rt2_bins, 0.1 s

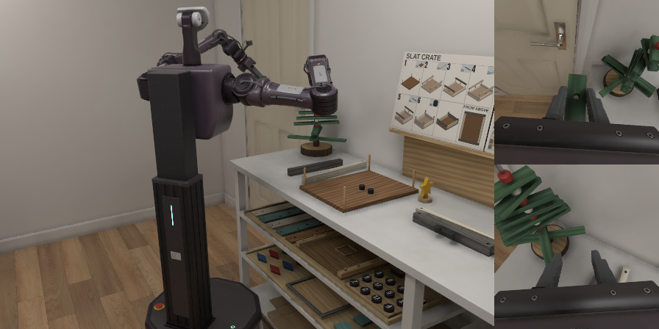R 508 -417 277, 70 -5 -71, -8 -100 0, 44. L 680 -1 387, 54 -45 -71, -64 -77 0, 29. Base. Camera -1493 -972 668, 86 42 -30, 43 -90 -4

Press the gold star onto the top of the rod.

0 128 128 128 128 128 128 152 128 128 128 128 128 128 254 128 130 118
